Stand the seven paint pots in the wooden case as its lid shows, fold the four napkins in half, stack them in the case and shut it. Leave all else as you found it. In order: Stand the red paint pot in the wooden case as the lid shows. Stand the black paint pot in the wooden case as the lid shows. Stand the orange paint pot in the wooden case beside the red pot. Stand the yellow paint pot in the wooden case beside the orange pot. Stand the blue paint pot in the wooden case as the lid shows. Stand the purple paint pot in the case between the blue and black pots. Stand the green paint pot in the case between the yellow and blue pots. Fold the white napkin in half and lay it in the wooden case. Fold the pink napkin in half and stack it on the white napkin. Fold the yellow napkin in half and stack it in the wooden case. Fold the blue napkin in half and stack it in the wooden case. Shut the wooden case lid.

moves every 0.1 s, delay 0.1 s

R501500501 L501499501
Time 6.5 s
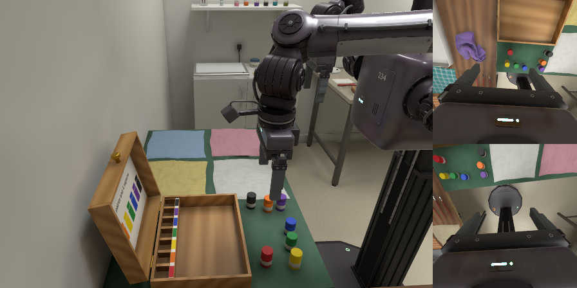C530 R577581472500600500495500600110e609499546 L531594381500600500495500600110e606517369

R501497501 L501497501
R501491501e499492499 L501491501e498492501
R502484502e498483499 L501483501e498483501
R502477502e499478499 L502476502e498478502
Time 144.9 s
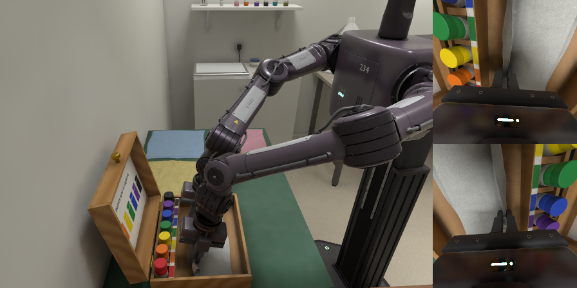C530 R486666424475597498403475493008e546570481 L489666389474597499596526507008e569561369

hold
hold
hold
R502499503
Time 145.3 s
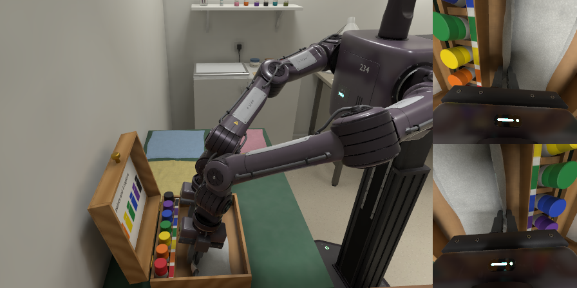C530 R486666423474597498404474493008e546570480 L488666389474596498596526506008e569561369

R502499503500500500520 L501499501500500500519
hold
hold
hold
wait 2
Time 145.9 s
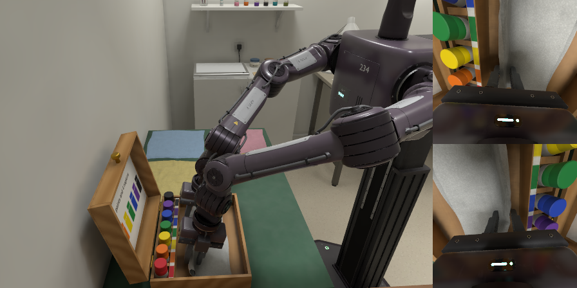C530 R485666424474597498404474493028e546570480 L488666389474596498596526506028e569561369

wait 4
R503499503
R504498503
R503498503
hold
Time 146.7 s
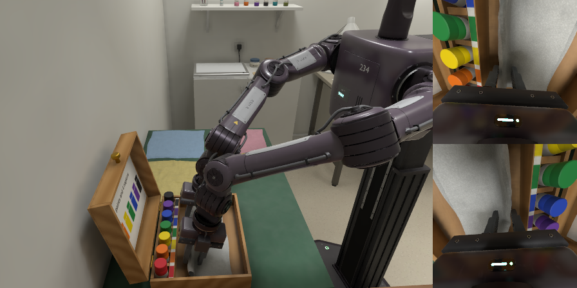C530 R486666424474597498404474493028e546570481 L488666389474596498596526506027e569561369

hold
R501493502 L500492501
R501485502 L500485501500500500503
R501479503 L500479501500500500503
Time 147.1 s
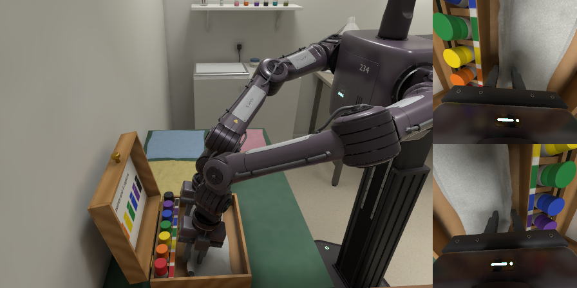C530 R486664424474597498404474493028e546569481 L488664389474596499596526507027e569560369

R501477504500500500505 L500477502500500500506
R504477505500500499500 L503477504500499499500
R508478508500499498517 L508478506500499497516
R515478514500498495500 L518478512500499495500
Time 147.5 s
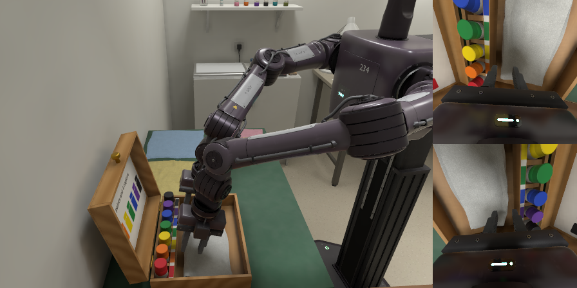C530 R486655425475597498403475493039e543563484 L489655389475597499596525507040e570555368

R522477520500498493509 L525476519500498494510e501484502
R524479525500497493500 L527479525500496493500
R522484529501496493500 L527484530501496493500
R518490535501495494500 L524490536501495494500
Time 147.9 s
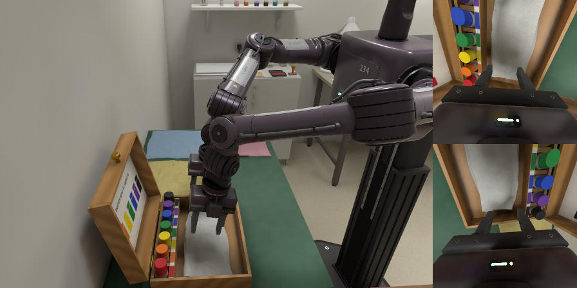C530 R495645433484599498402484489054e537554497 L499646398484599498598516511054e571549368

R514496540501494496500 L521495541501494496500
R511500544501493497500 L519499546501493497500
R510501545501493497500 L518501547501493497500e485503523
R510501546501493497500 L517501548500493497500e485503525
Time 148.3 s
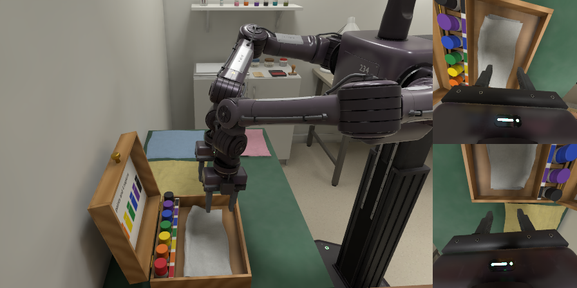C530 R500644451490599498403490479054e534550515 L507644416490599499597510521054e568549372

R510501546501493497500 L518501548501494497500e485505527
R510501545501493497500 L518502547501494497500
R509501544501493497500 L518501546501493497500
R510501544501494497500 L518501546501493497500e488498535
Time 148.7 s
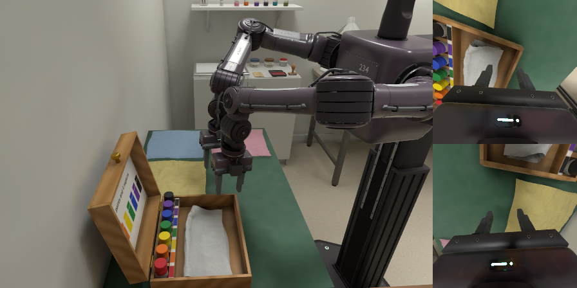C530 R504645471494600499405494469054e534548533 L514645437494600499595506531054e562550382

R510502544501494497500 L517501546501493497500e490496535
R509501541501494497500 L516500543501494498500e492501531
R508500536501494497500 L515501538501495498500e494501528
R507500526501496498500 L511500527501496498500e496498525
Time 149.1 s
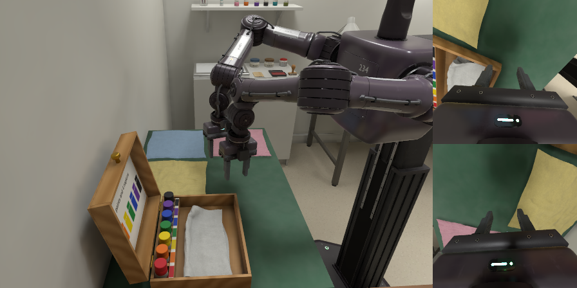C530 R507646490498600499408498460054e538547549 L521646457498600500592502540054e558550396

R505500517501497499500 L508500517501497499500e498498517
R503500507 L504500507
hold
L501499498500500500500
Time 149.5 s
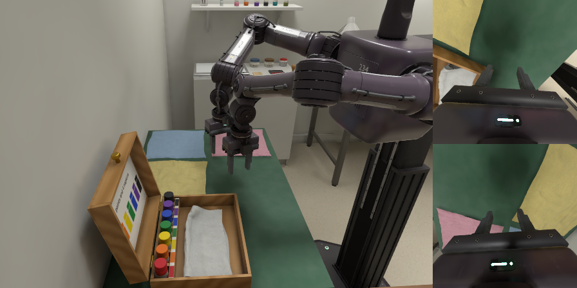C530 R508646496500600500410500456054e541546555 L523646464500600500590500543054e557549404

hold
R501499500
hold
R500499499
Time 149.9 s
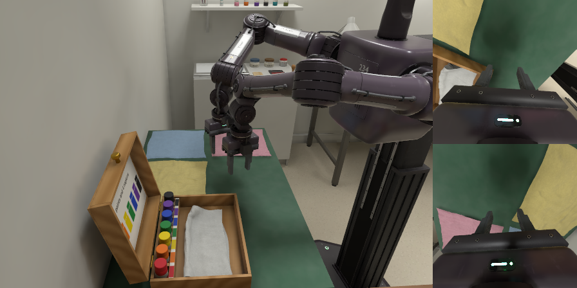C530 R508646496500600500410500456054e541547555 L523646464500600500590500543054e557549404

R500499497 L502500498
hold
hold
hold
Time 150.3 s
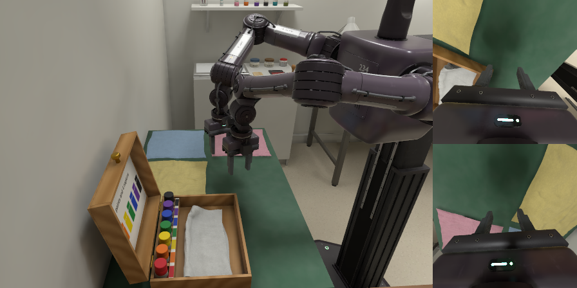C530 R508646496500600500410500456054e541547555 L523646464500600500590500543054e557549403

hold
B500497493
B500491480
B500484464
B500478450
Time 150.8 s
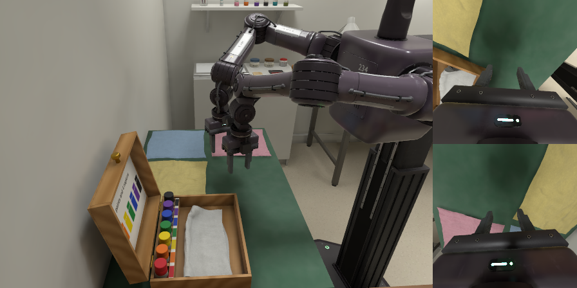C530 R508646500500600501409500459054e543547559 L523646467500600501591500541054e555549407

L501499504 B500473439
B499470434
B499469432
B499471434
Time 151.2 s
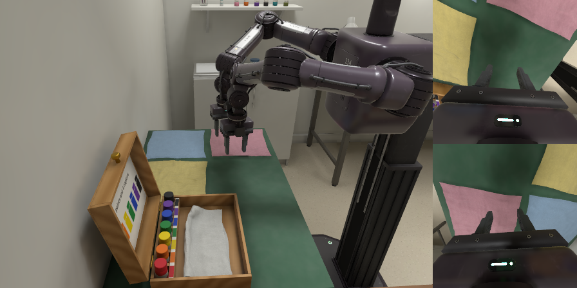C530 R513646534500600500403500475054e558547585 L522646499500600500597500524054e543549433

B499474441
B499479452
B500485466
B500492482
